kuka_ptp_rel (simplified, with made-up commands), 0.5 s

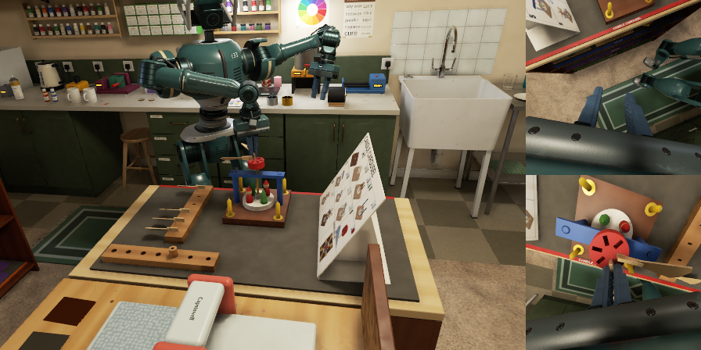R joints 104 21 -110 85 -74 77 70, 499 -77 220, -1 1 -100, -18 -98 -1, 4. L joints 132 71 -119 114 -63 79 -35, 401 272 330, 8 -31 -95, -97 -26 0, 32. Torso joints 450. Base. Camera 1513 -604 734, -77 43 -47, 50 86 -5

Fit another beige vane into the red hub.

R: PTP_REL {A1 -0.06, A2 -0.17, A3 0.03, A4 -0.35, A5 0.25, A6 0.30, A7 -0.21}
R: GRIP(13.8)
